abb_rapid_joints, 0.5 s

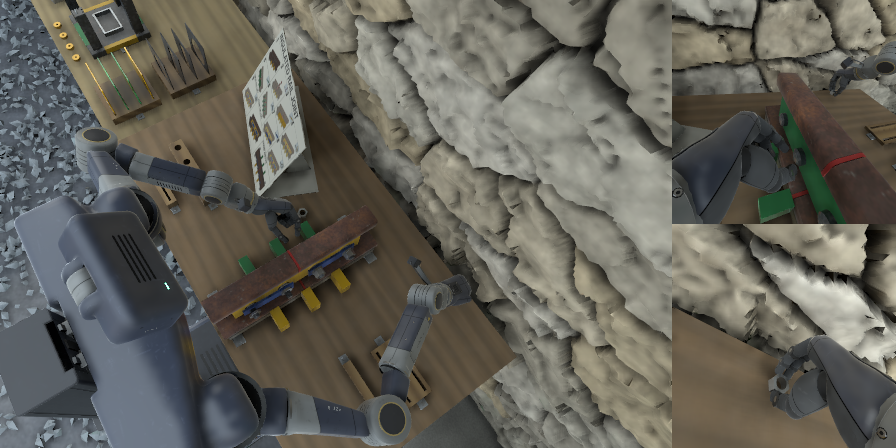R joints 32 72 -94 58 41 -46 54, 703 -232 35, 12 -2 -99, 98 -15 12, 22, tips 15 27 124, 24 63 125, 6 63 125, -9 41 57, -21 41 53. L joints 86 72 -114 125 58 -26 62, 399 120 125, 0 -71 -71, -100 0 0, 9, tips 15 -30 124, 15 -65 126, 6 -43 74, -10 -40 66, -21 -39 60. Torso joints 561. Base. Camera 178 -297 1286, 27 30 -91, 83 -55 7
T_ROB_R: MoveAbsJ [32.4,71.9,-93.6,57.9,41.2,-45.5,54.4], vmax, fine, tool0;
T_ROB_R: g_MoveTo 21.5;
T_ROB_R: Set_thumb [15.0,26.6,124.2];
T_ROB_R: Set_index [23.6,63.1,125.1];
T_ROB_R: Set_middle [6.4,63.1,125.1];
T_ROB_R: Set_ring [-9.5,40.9,57.4];
T_ROB_R: Set_little [-21.4,40.8,52.5];
T_ROB_L: MoveAbsJ [86.0,71.8,-114.1,124.6,58.2,-26.0,62.3], vmax, fine, tool0;
T_ROB_L: g_MoveTo 9.3;
T_ROB_L: Set_thumb [15.2,-29.6,124.3];
T_ROB_L: Set_index [15.2,-64.6,125.7];
T_ROB_L: Set_middle [6.4,-43.4,74.4];
T_ROB_L: Set_ring [-9.9,-40.3,66.4];
T_ROB_L: Set_little [-21.3,-39.2,59.9];
Set_torso [560.5];
Set_base [0.0,0.0,0.0];

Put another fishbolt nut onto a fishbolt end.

T_ROB_R: MoveAbsJ [42.9,76.0,-94.4,79.0,39.9,-55.7,60.2], vmax, fine, tool0;
T_ROB_R: g_MoveTo 5.0;
T_ROB_R: Set_thumb [16.9,47.5,118.2];
T_ROB_R: Set_index [21.8,53.1,122.4];
T_ROB_R: Set_middle [5.8,54.2,122.0];
T_ROB_R: Set_ring [-10.1,43.6,55.6];
T_ROB_R: Set_little [-21.3,41.3,51.4];
T_ROB_L: MoveAbsJ [85.7,72.9,-112.5,125.4,59.5,-26.9,62.9], vmax, fine, tool0;
T_ROB_L: g_MoveTo 9.2;
T_ROB_L: Set_thumb [15.3,-29.8,124.8];
T_ROB_L: Set_index [15.1,-64.3,125.7];
T_ROB_L: Set_middle [6.3,-43.2,74.7];
T_ROB_L: Set_ring [-10.0,-40.2,66.5];
T_ROB_L: Set_little [-20.9,-38.4,59.4];
Set_torso [559.7];
Set_base [-0.2,0.0,0.0];
